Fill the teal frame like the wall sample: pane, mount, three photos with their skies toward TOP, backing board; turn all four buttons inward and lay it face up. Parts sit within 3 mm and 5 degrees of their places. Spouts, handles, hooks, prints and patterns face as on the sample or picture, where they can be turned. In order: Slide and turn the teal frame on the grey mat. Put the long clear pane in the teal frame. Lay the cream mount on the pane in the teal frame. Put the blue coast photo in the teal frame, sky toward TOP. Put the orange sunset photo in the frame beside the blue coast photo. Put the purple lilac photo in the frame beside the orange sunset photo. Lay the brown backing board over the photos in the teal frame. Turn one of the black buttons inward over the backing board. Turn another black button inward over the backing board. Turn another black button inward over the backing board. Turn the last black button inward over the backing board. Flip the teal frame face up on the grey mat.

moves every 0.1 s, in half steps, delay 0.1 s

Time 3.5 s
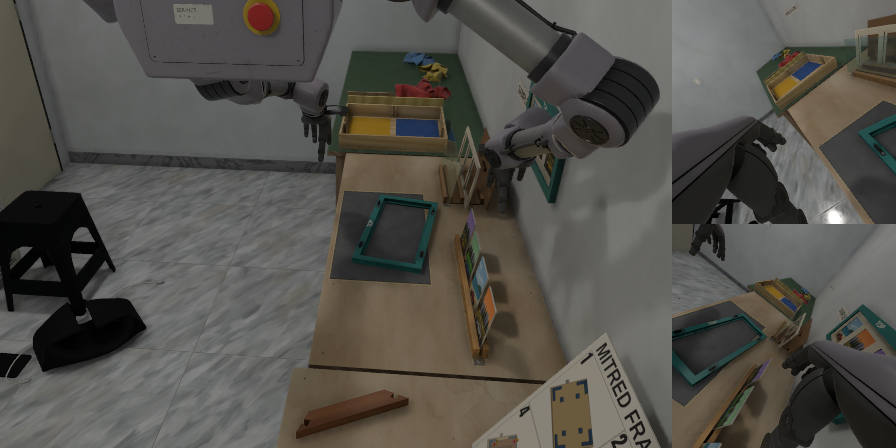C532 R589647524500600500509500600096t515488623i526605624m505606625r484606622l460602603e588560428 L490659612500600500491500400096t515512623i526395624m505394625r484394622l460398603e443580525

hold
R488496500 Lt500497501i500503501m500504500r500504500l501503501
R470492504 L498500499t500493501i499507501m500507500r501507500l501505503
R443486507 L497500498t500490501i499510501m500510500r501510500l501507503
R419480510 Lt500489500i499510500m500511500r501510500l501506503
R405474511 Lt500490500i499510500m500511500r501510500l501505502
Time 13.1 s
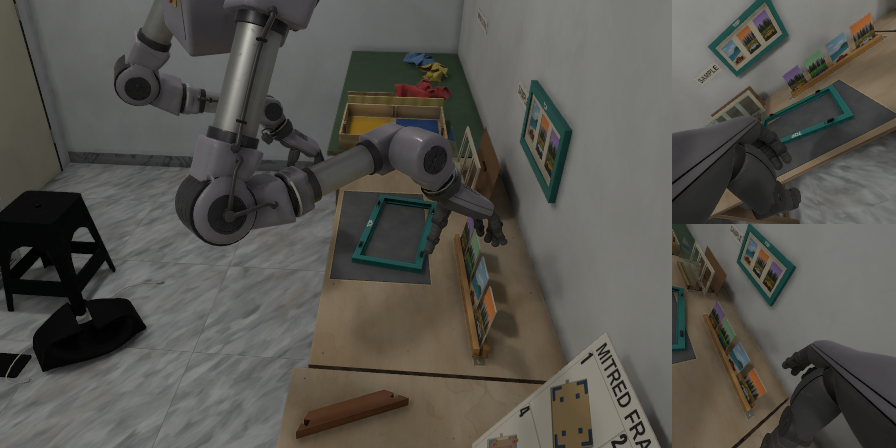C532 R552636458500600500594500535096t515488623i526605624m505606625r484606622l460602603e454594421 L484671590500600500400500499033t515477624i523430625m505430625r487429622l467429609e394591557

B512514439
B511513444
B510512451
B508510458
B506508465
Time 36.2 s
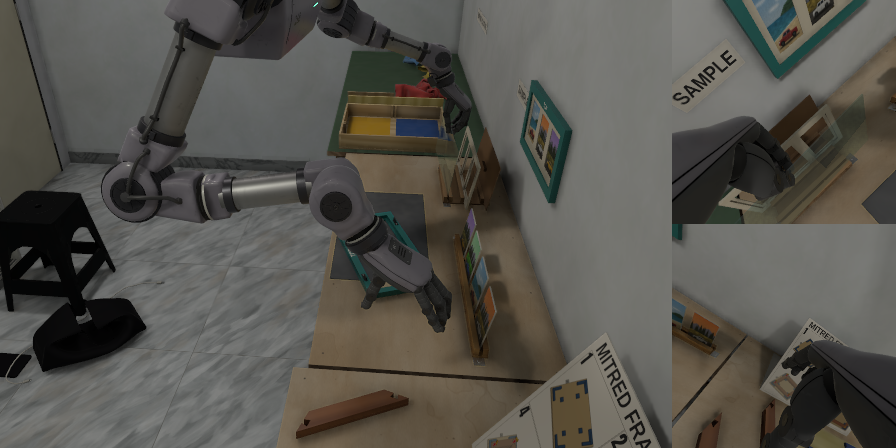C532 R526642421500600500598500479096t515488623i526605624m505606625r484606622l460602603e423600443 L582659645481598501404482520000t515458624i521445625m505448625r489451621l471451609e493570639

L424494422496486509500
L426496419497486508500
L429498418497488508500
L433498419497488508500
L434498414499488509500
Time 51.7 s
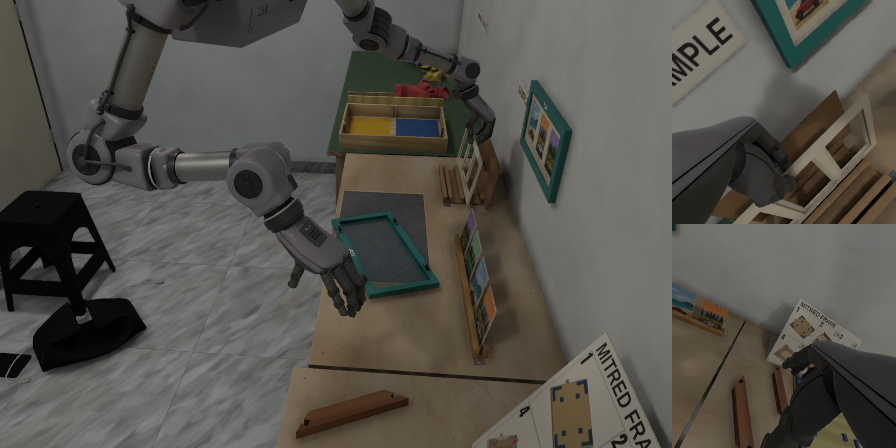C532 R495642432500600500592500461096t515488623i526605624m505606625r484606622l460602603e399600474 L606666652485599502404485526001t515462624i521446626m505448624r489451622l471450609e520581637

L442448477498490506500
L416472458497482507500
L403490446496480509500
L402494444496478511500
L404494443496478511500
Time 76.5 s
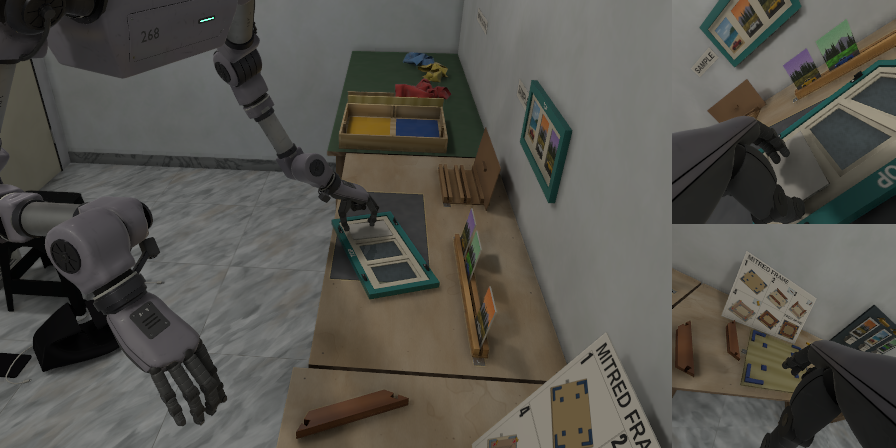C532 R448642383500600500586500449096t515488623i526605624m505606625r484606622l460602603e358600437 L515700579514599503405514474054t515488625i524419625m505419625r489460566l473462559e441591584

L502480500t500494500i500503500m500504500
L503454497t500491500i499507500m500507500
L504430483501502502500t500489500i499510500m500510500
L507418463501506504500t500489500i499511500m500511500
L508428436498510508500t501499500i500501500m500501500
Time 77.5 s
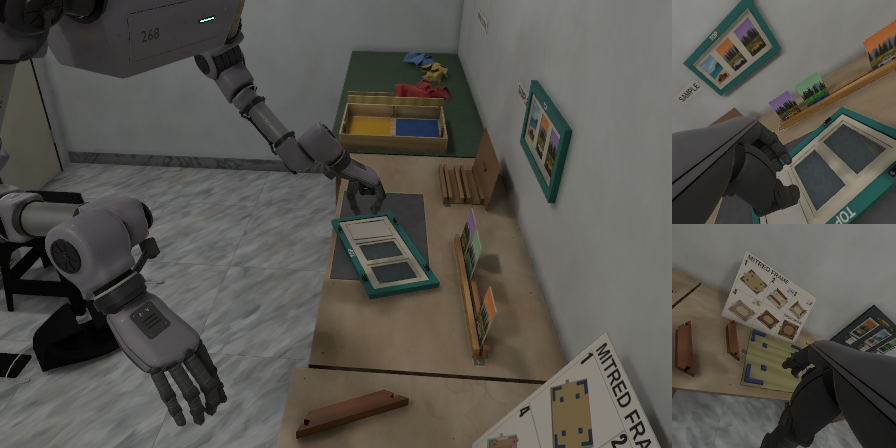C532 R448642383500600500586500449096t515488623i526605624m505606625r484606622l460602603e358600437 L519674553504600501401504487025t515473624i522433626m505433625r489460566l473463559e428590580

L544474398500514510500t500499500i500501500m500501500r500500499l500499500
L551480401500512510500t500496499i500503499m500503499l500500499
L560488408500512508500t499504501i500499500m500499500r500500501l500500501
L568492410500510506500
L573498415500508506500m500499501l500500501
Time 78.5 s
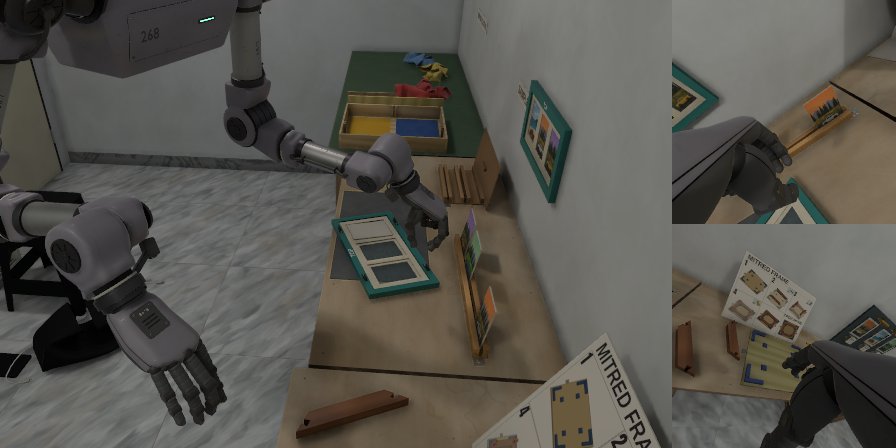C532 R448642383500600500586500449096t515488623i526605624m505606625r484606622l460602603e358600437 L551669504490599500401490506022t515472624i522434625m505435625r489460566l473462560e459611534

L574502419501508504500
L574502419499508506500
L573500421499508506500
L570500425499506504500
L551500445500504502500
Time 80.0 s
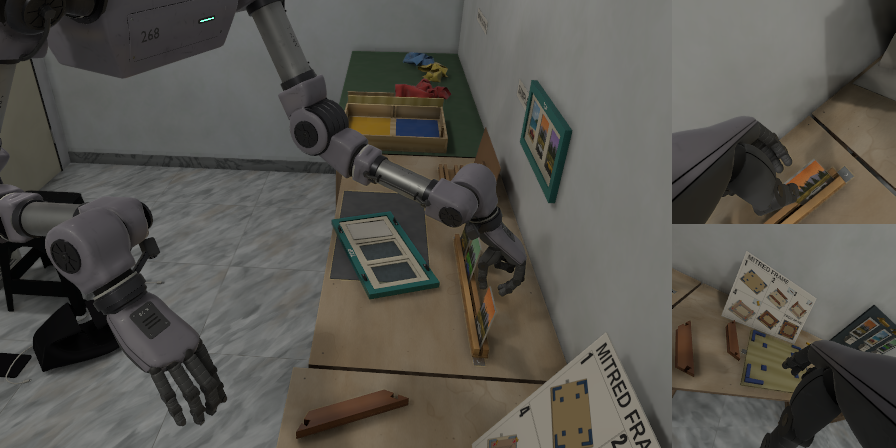C532 R448642383500600500586500449096t515488623i526605624m505606625r484606622l460602603e358600437 L580675475483598501403483516022t515472624i522434625m505435625r489460566l473462560e492601509

L502540499500500500500t500495500i500504500m500505500
L498532500m500505500
L498516501t500496500i500504500m500506500
L498506501t500496500i500504500m500506500
Lt500496500i500504500m500506499
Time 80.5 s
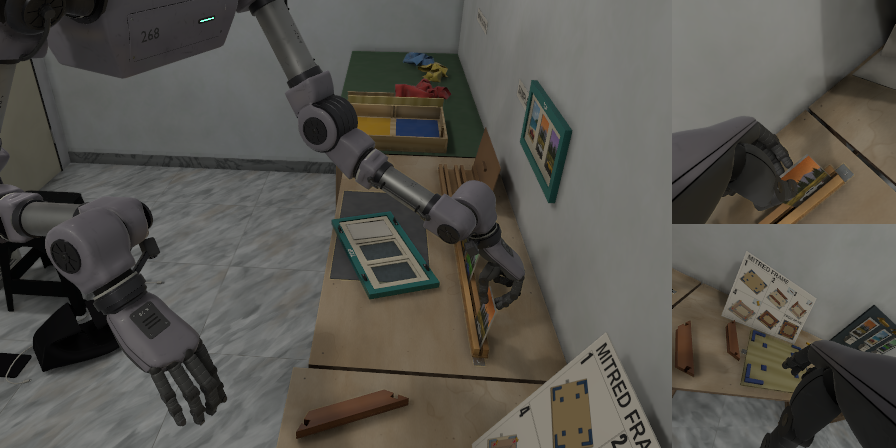C532 R448642383500600500586500449096t515488623i526605624m505606625r484606622l460602603e358600437 L580682475482598502403482516011t515466624i522439625m505442626r489460566l473462560e495599507

Lt500496500i500504500m500506499
Lt500496500i500504500m500505500
Lt500496500i500504500
Lt500501500i500504500m500499500
Li500505500
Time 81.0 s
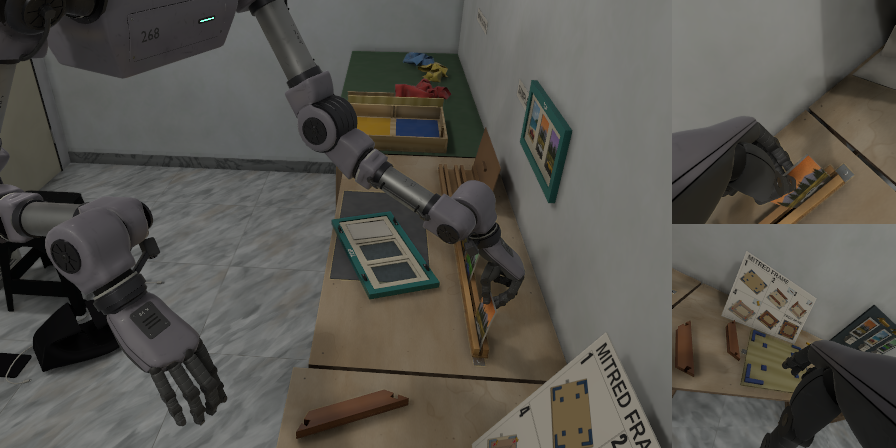C532 R448642383500600500586500449096t515488623i526605624m505606625r484606622l460602603e358600437 L580682475483598501403483516002t515463625i521445625m505447626r489460566l473462560e495599507

Lt500496499i500501500m500503499
Lt501489497i500501499m500506498r500500499l500500499
Lt502484495i500503498m500508497r500500497l500500497
Lt502484494i500506497
Lt501486495m500508496r500500497l500500498
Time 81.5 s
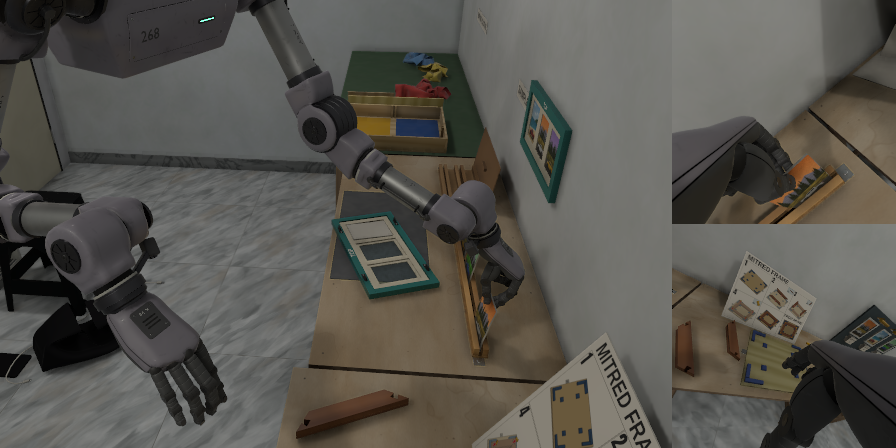C532 R448642383500600500586500449096t515488623i526605624m505606625r484606622l460602603e358600437 L580682475483598502403483516000t515461624i521446625m505448626r489460563l473462557e495599507

Lr500500497l500500498
Ll500500498
L502498500r500500497l500500498
L504482499
L504462499r500499497l500499498
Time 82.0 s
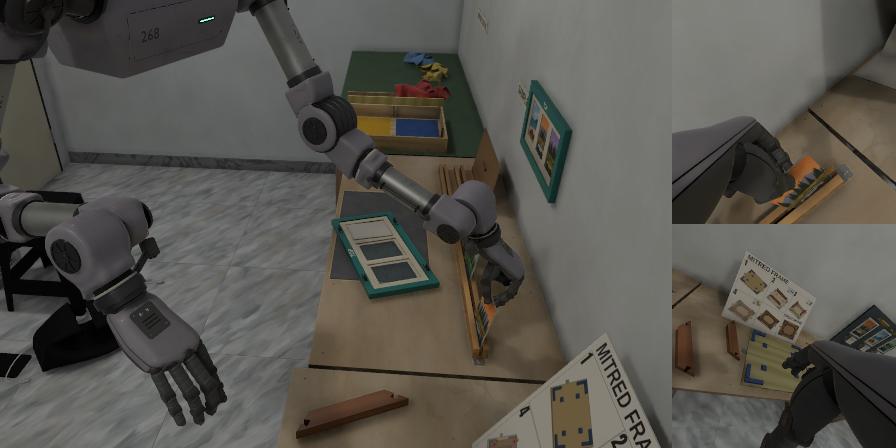C532 R448642383500600500586500449096t515488623i526605624m505606625r484606622l460602603e358600437 L580680475483598502403483516000t515461624i521446625m505448625r489460559l473462555e495599507

L492444506
L473438518
L446458536500498500500r500499499l500499498
L425480553501496496500
L422498571502494492500
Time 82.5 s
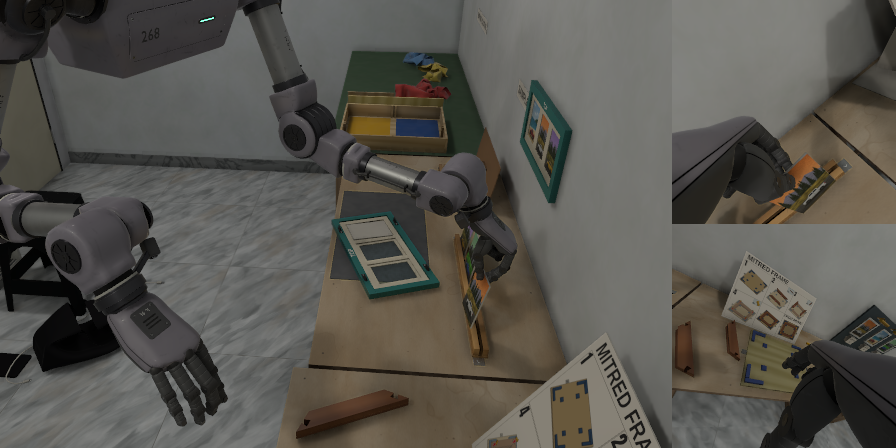C532 R448642383500600500586500449096t515488623i526605624m505606625r484606622l460602603e358600437 L571668482484599501402484514000t515461624i521446625m505448625r488458557l472461552e480607516

L431500586501490488500r500499499l500499499
L446502592501488486500
L449504599502486484500
L451504597502486484500
L451502599502488482500
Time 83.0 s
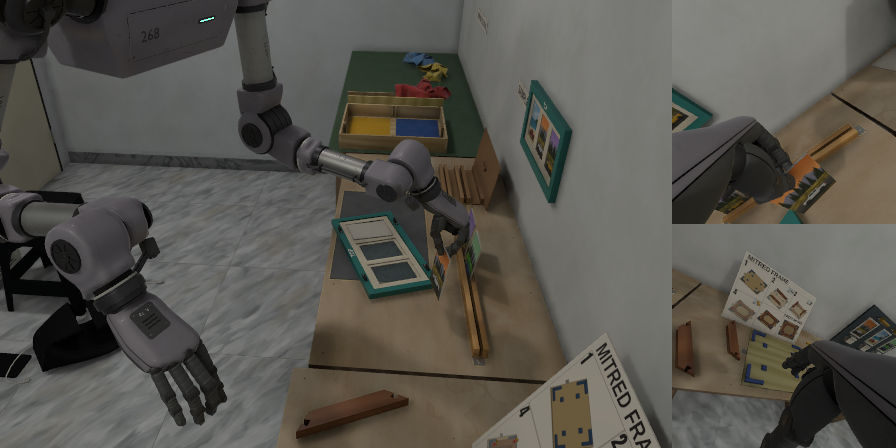C532 R448642383500600500586500449096t515488623i526605624m505606625r484606622l460602603e358600437 L556669506498600502400498503000t515461624i521446625m505448625r488457556l472460551e457611537

L453500598502488482500
L453500598502486484500
L455498598502486484500
L455498598502488484500
L455498596502488484500
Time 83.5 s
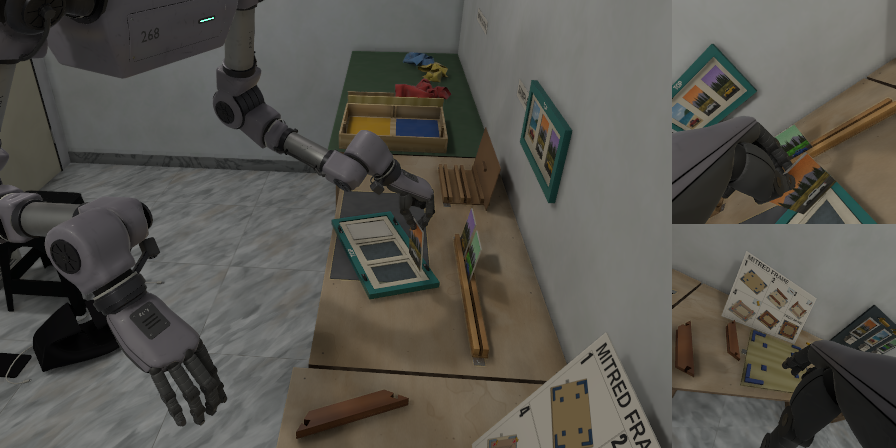C532 R448642383500600500586500449096t515488623i526605624m505606625r484606622l460602603e358600437 L544668532513599504401513492000t515461624i521446625m505448625r488457556l472460551e442604561

L455496596500488484500
L456496594500488484500
L462498587501490486500
L471498565500492490500
L481498545500494494500
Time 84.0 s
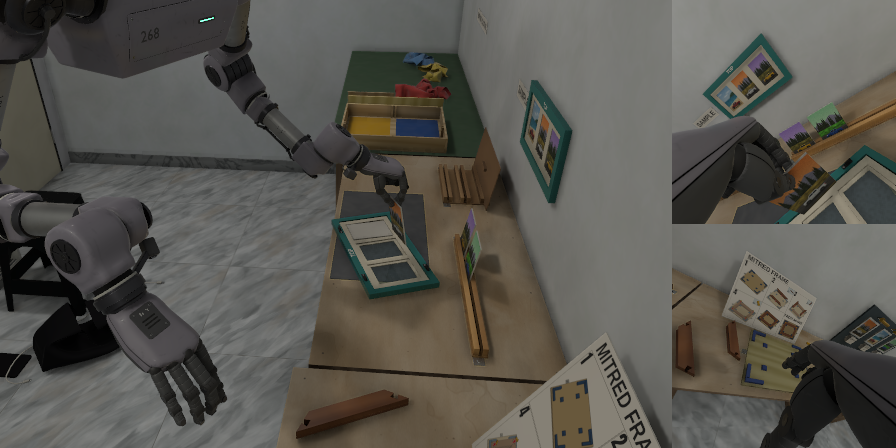C532 R448642383500600500586500449096t515488623i526605624m505606625r484606622l460602603e358600437 L534667555525597507405526483000t515461624i521446625m505448625r488457556l472460551e435590583

L490500522501496496500
hold
hold
L500500500m500509495
hold
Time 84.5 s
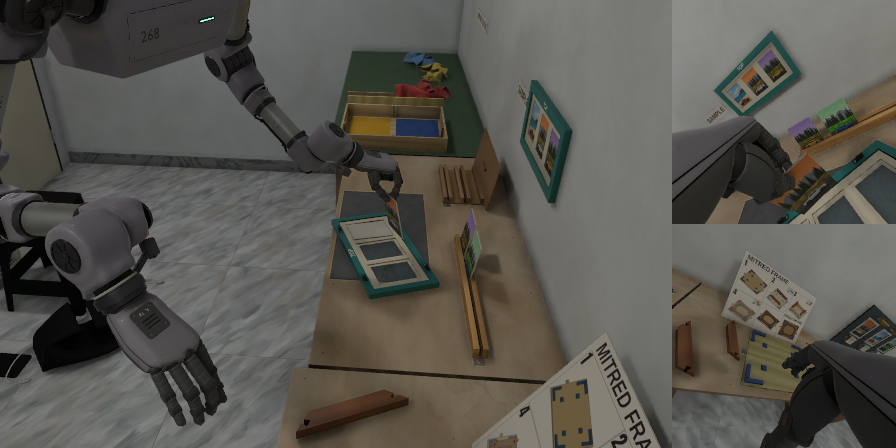C532 R448642383500600500586500449096t515488623i526605624m505606625r484606622l460602603e358600437 L533667558527596507406528482000t515461624i521446625m505448625r488457556l472460551e435588585

B500501500
B501503500
hold
hold
hold
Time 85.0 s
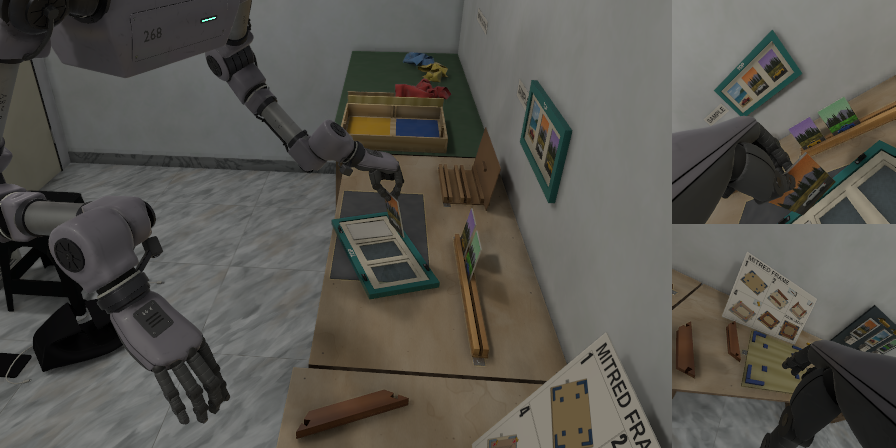C532 R448642383500600500586500449096t515488623i526605624m505606625r484606622l460602603e358600438 L534667559527596507406527482000t515461624i521446625m505448625r488457556l472460551e436588586

hold
hold
L498514500
L496528499
L497532497
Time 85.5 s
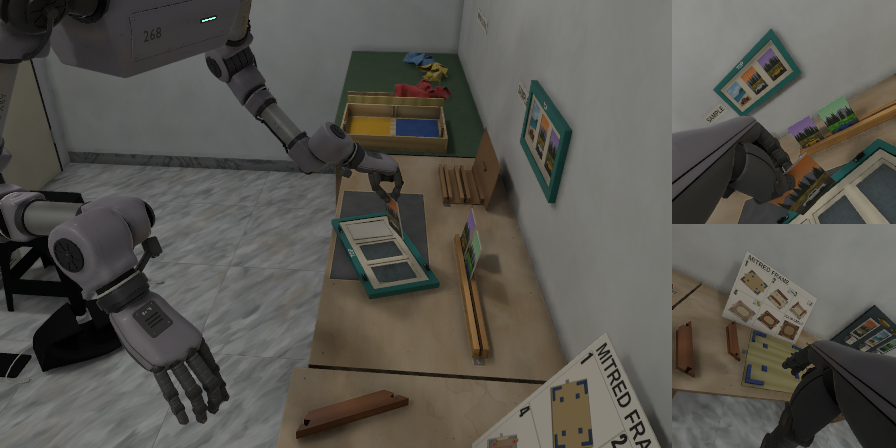C532 R448642383500600500586500449096t515488623i526605624m505606625r484606622l460602603e358600437 L533670559527596508406527482000t515461624i521446625m505448625r488457556l472460551e436590584

L498526500
L500522500
L500518500
L500512500
L500506502
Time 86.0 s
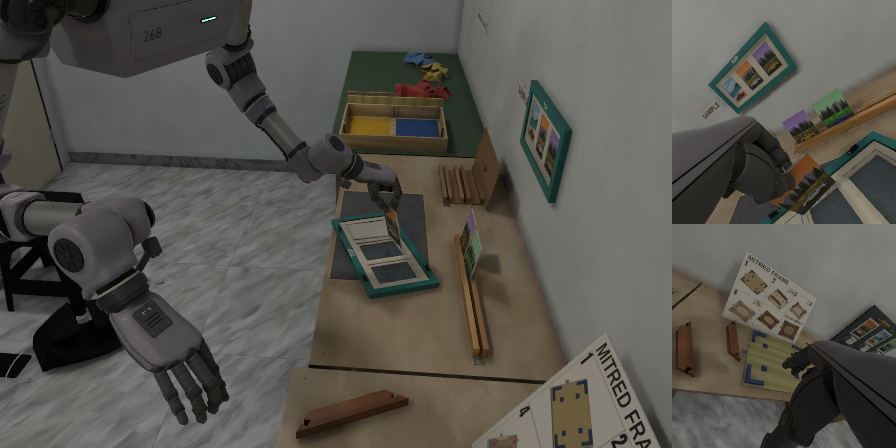C532 R448642383500600500586500449096t515488623i526605624m505606625r484606622l460602603e358600437 L533675558527596507406527482000t515461624i521446625m505448625r488457556l472460551e436592582

hold
hold
hold
L505504503496504499500
L509506506495510497500
L512508511495512497500
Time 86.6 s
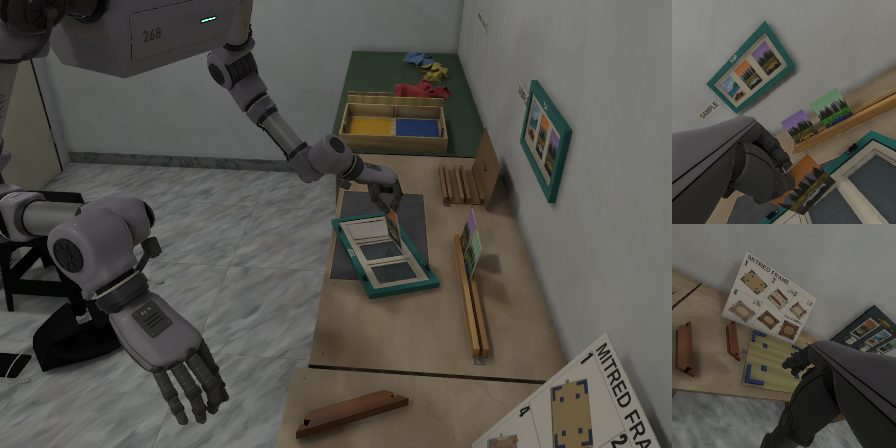C532 R448642383500600500586500449096t515488623i526605624m505606625r484606622l460602603e358600437 L534676559528596505405528484000t515461624i521446625m505448625r488457556l472460551e438591584

L510510509494510499500
L507514506494506499500
L503516505498504500500
L500510508
L501502511
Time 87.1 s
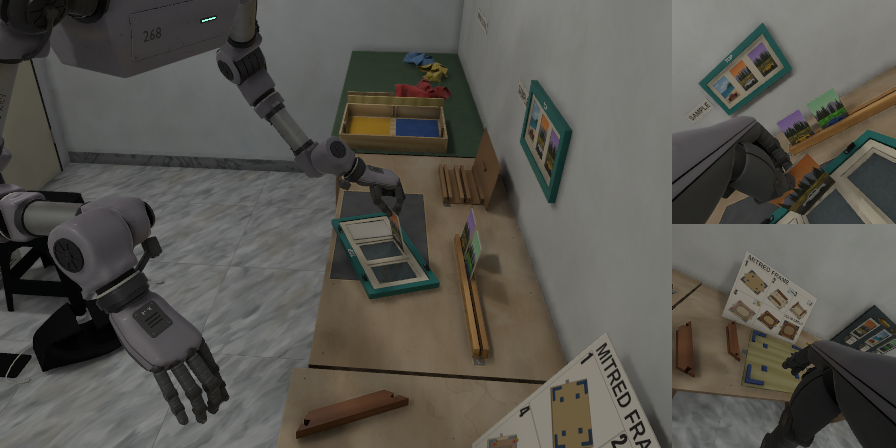C532 R448642383500600500586500449096t515488623i526605624m505606625r484606622l460602603e358600437 L535679561529596500405529489000t515461624i521446625m505448625r488457556l472460551e442590586

L504502501510500502500
L506506485516500504500
L509506480511500505500
L509504490
L507502498502500500500
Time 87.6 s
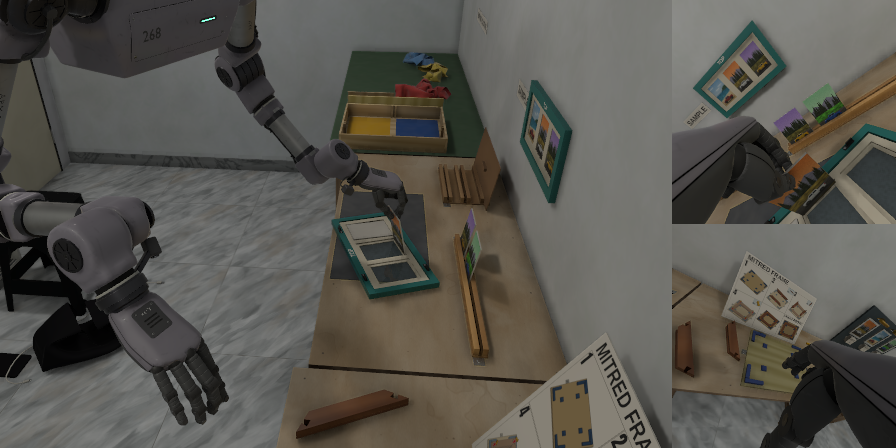C532 R448642383500600500586500449096t515488623i526605624m505606625r484606622l460602603e358600437 L537680559526596507404527491000t515461624i521446625m505448625r488457556l472460551e442594582

Lt501491497i500505498m500507496
L497502497501500496500t500497499i500502500m500502499
L493500496502500492500t500501500i500499500m500499500
L488502497502500490500
L488502497503500488500i500499500m500499500
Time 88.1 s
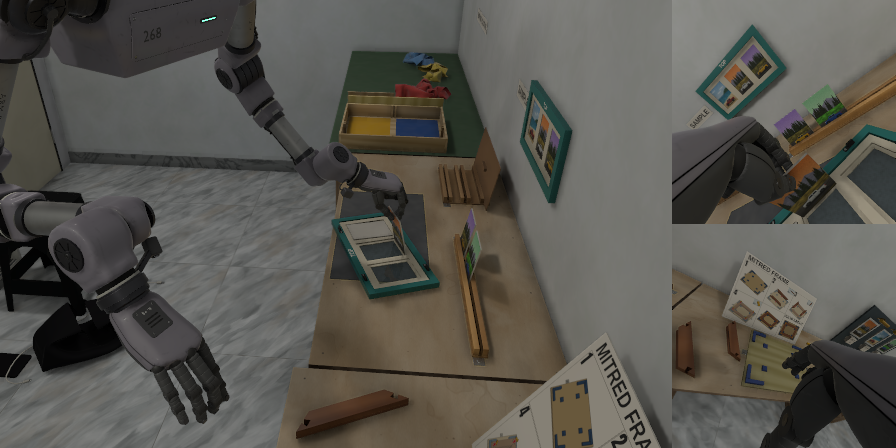C532 R448642383500600500586500449096t515488623i526605624m505606625r484606622l460602603e358600437 L536681558531595509405532492002t515463624i521444625m505447625r488457556l472460551e441594581

L491502496t500501500i500499500m500499500
L491502496t500503500i500497500m500497500
L493504496t500507500i501493500m500492500r500501503l500501502
L493504496500498500500t500509500i501490500m500488500r500502506l501502505
L493508496498496501500t500511500i501488500m500487500r500502506l501503506
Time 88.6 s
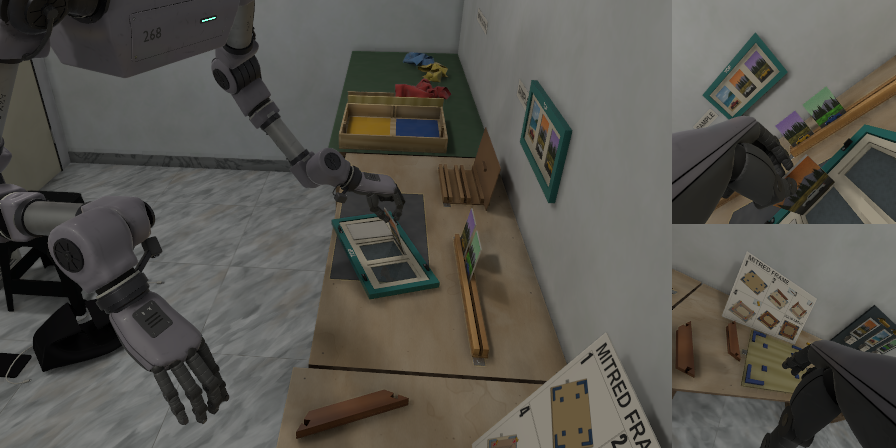C532 R448642383500600500586500449096t515488623i526605624m505606625r484606622l460602603e358600437 L534681558534594510407535491016t515469624i522438625m505439625r488459559l472461553e440594580

L488510497496492501500t500511500i501488500m500488500r500501506l500502505
L485514500495490503500t500511500i501489500m500489500r500500504l500500504
L484518498495490505500t500511500i501489500m500489500r500500503
L484524498495490505500t500509500i501492500m500491500
L484530500494490507500i500496500
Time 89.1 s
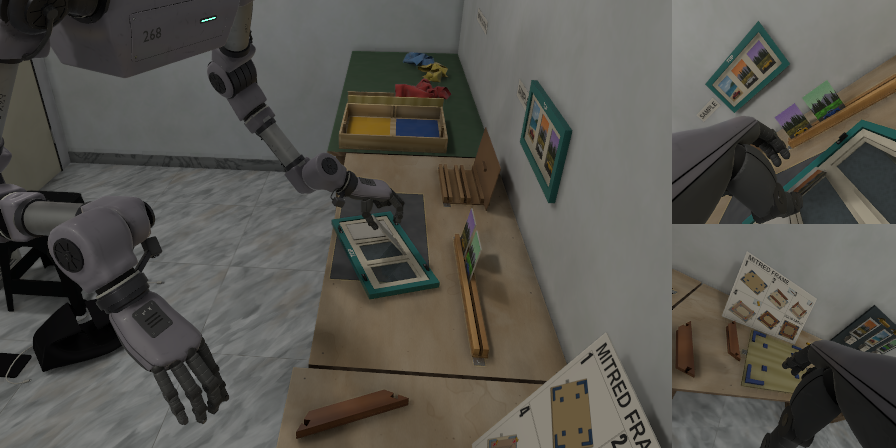C532 R448642383500600500586500449096t515488623i526605624m505606625r484606622l460602603e358600437 L530686557530595509407531482050t515485624i523420625m505421625r489460565l473462559e438596576

L482536500493490511500
L482538500493490513500
L484540498495494511500
L486540499498498510500
L490534498498500510500
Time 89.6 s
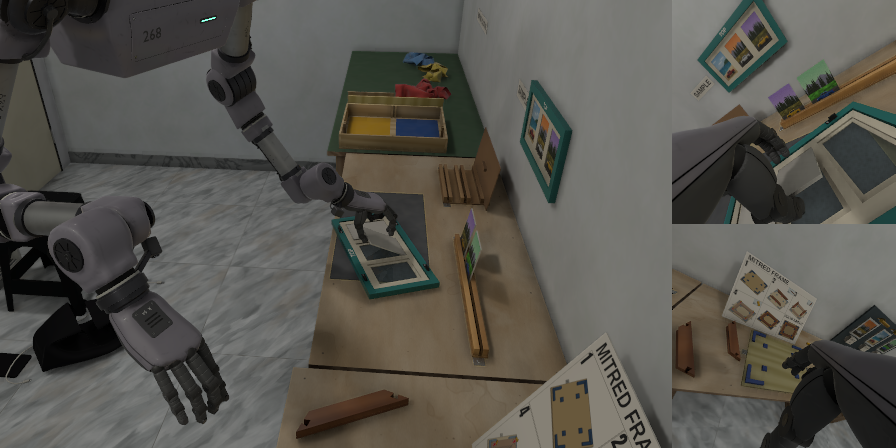C532 R448642383500600500586500449096t515488623i526605624m505606625r484606622l460602603e358600438 L525696556521598505406522475054t515488624i524419625m505419625r489460566l473462559e439599571

L492530498498500510500
L494518499498500508500
L494508499498500508500
L492502498499500506500
L492500498
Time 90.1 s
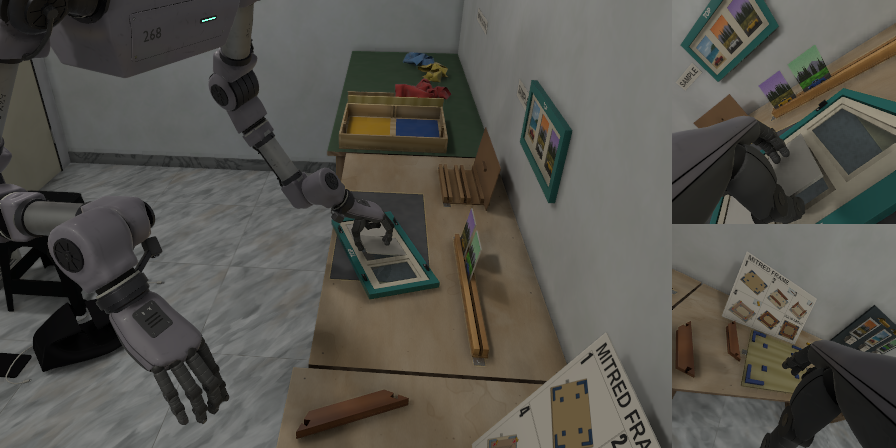C532 R448642383500600500586500449096t515488623i526605624m505606625r484606622l460602603e358600437 L523701556514599503404514474054t515488624i524419625m505419625r489460566l473462559e439600569

L492498498
L492494498
hold
hold
hold
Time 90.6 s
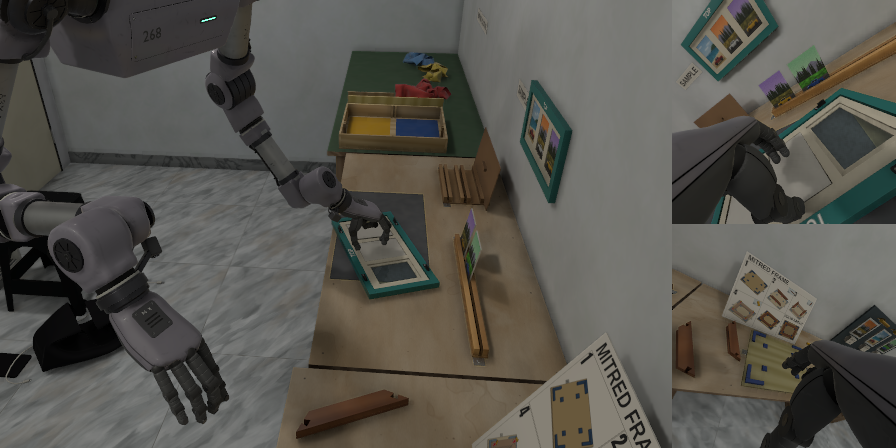C532 R448642383500600500586500449096t515488623i526605624m505606625r484606622l460602603e358600437 L522700556514599504404514474054t515488624i524419625m505419625r489460566l473462559e438600569

L502482500t500497500i500502500m500502500
L504458501t500493500i499505500m500505500
L508434502501502502500t500490500i499508500m500509500
L514416503500508506500t500489500i499510500m500510500
L527404509499516512500t500490500i499511500m500511500
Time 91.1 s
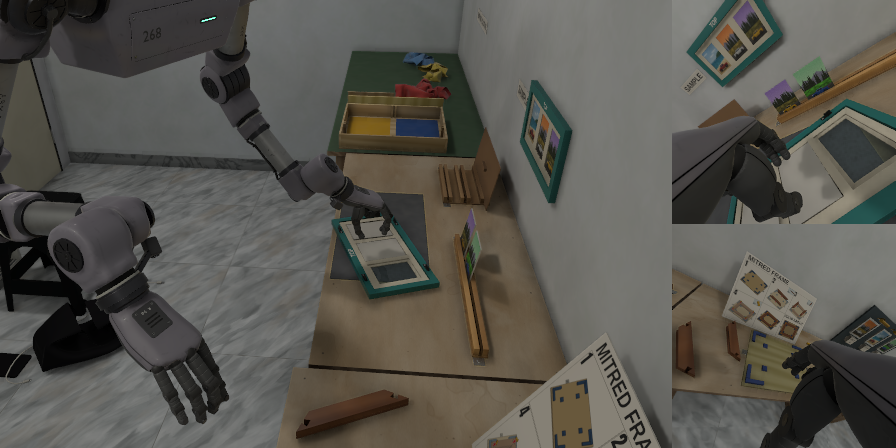C532 R448642383500600500586500449096t515488623i526605624m505606625r484606622l460602603e358600437 L523687556512599503404512476036t515478625i523427625m505427625r489460566l473462559e433596575

L540406512498524516500t500497499i500501500m500502499
L564428510500526518500t500501500i500499500m500501500
L585450505500524518500t500499500i500502500m500502500
L598470502498520516500t500498500i500503500m500502500
L601484500499516514500t501492498i500505499m500504498r500500498l500500498
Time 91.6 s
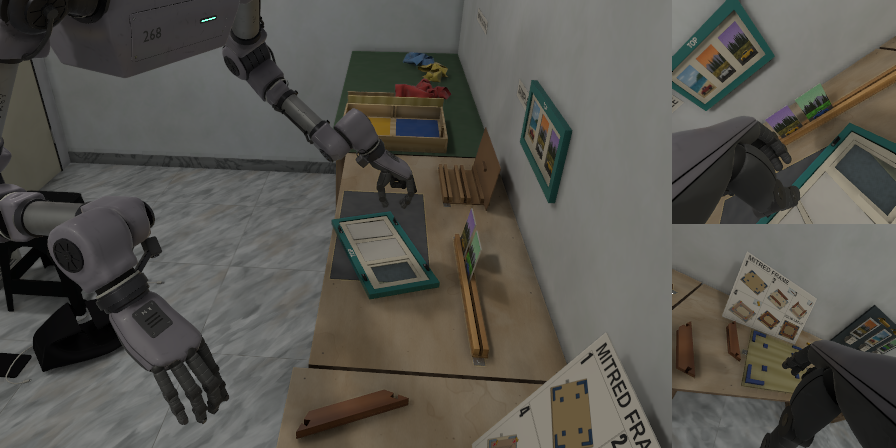C532 R448642383500600500586500449096t515488623i526605624m505606625r484606622l460602603e358600437 L541670558497600501400497497026t515474624i522433625m505433625r489460566l473462559e451588590

L605494501500514510500t500498500i500501500m500502500r500500501l500501500
L605498499500512508500t500498500i500501500m500501500r500500501
L607502500500512508500t500495499i500503500m500502500r500500499l500500499
L605502499500512508500t500501500i500499500m500499500r500500501l500500501
L601502500500510508500t500503501i500500501m500499501r500500501
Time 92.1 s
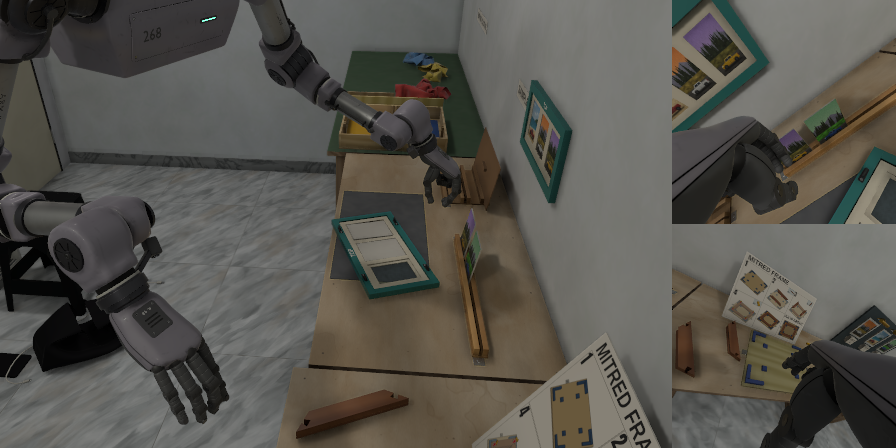C532 R448642383500600500586500449096t515488623i526605624m505606625r484606622l460602603e358600438 L569669558487599501401487510017t515468623i522436625m505436625r489460565l473462558e476593582

L591500500500510506500i500499500r500500501
L568502498501508504500
L546500499501506502500
L523502499
L510502500500500500500
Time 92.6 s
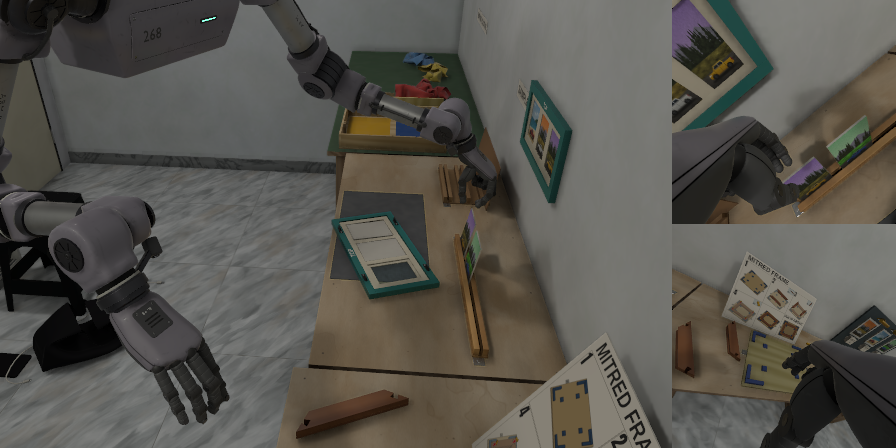C532 R448642383500600500586500449096t515488623i526605624m505606625r484606622l460602603e358600438 L585669558483599501403483516023t515472625i522435625m505434626r489460566l473463560e492594571

hold
hold
hold
L504514499
L509530498
L511540499
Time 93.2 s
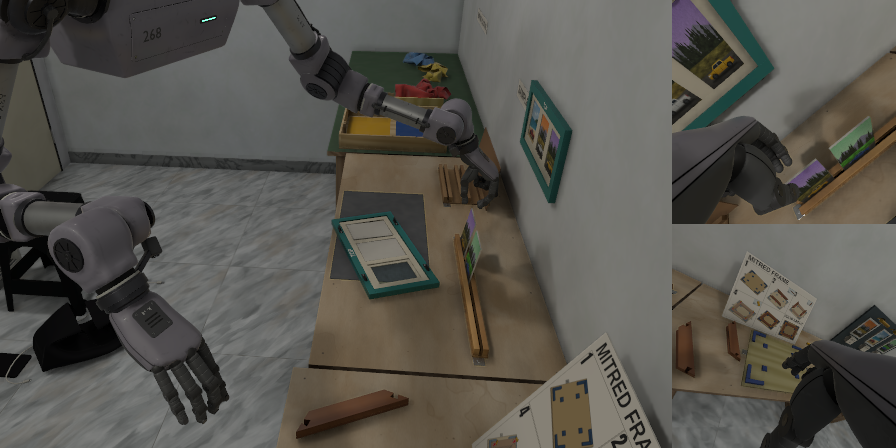C532 R448642383500600500586500449096t515488623i526605624m505606625r484606622l460602603e358600438 L586672558483599501403483515023t515472625i522435625m505434626r489460566l473463560e494595568

L508542500t500497500m500502500
L502540500t500494500i500504501m500506500
L498532500t500494500
L498518501t500495500i500505500m500506500
Lt500495500i499506500m500506500
